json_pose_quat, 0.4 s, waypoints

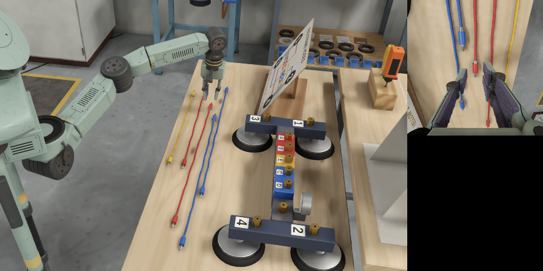R 864 212 79, 1 10 -99, -80 60 5, 28. Base. Camera 208 -1067 1023, 34 70 -62, 90 -43 1
{"arm": {"position": [0.864, 0.212, 0.079], "rotation": [0.026, -0.443, 0.895, 0.043], "gripper": 0.028}, "base": [0.000, 0.000, 0.000]}

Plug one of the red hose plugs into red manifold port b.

{"arm": {"position": [0.863, 0.216, 0.021], "rotation": [0.030, -0.447, 0.893, 0.043]}}
